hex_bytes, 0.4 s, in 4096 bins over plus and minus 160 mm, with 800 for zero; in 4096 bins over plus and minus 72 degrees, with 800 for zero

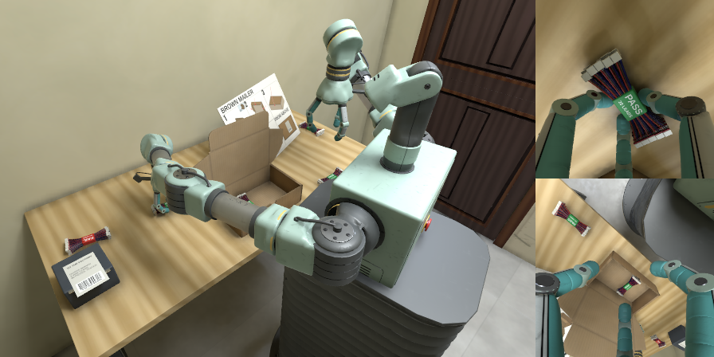R 181 446 797, 0 100 0, -60 0 -80, 69, tips 0 -43 146, 37 21 147, -37 21 147. L -325 758 806, 0 100 0, -45 1 89, 30, tips 0 27 146, 18 -13 145, -17 -12 144. Base. Camera 773, 1 62 79, 100 -1 0

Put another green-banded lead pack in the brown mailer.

7FC8008018008008008118008008008008008008008008007CD78C32F7F47F9774E60800800800800800800800800800800800800
